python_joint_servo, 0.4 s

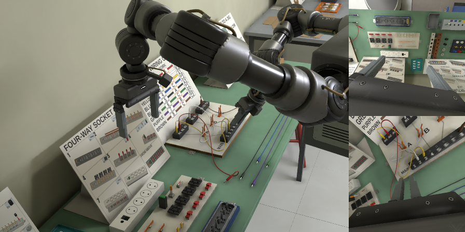R joints 86 22 -113 118 -61 -45 10, 510 -116 131, 50 14 -85, -12 -97 -23, 15. L joints 150 51 -142 103 -83 32 127, 450 470 429, 0 0 -100, 0 100 0, 110. Torso joints 800. Base. Camera -252 1170 998, 56 -67 -49, -78 -62 -5
right.servo_j([1.506, 0.379, -1.971, 2.053, -1.068, -0.779, 0.181])
right.gripper.move(0.015)
left.servo_j([2.619, 0.896, -2.482, 1.798, -1.451, 0.561, 2.220])
left.gripper.move(0.110)
torso.move(0.800)
base.move(0.000, 0.000, 0.000)

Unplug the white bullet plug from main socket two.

right.servo_j([1.495, 0.464, -2.057, 2.116, -0.906, -1.041, -0.185])
left.servo_j([2.619, 0.896, -2.481, 1.799, -1.451, 0.561, 2.221])
